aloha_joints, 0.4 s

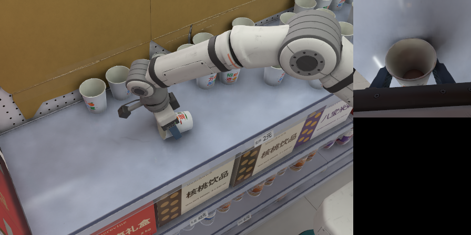R joints -40 53 72 -12 70 144, 556 365 28, -5 -31 -95, 99 -14 -1, 63. Torso joints 588. Camera 16 679 833, 54 -33 -78, -52 -85 0
[-0.706, 0.921, 1.256, -0.215, 1.216, 2.515, 0.57, 0.588]

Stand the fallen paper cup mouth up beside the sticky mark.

[-0.705, 0.871, 1.273, -0.134, 1.177, 2.447, 0.56, 0.588]
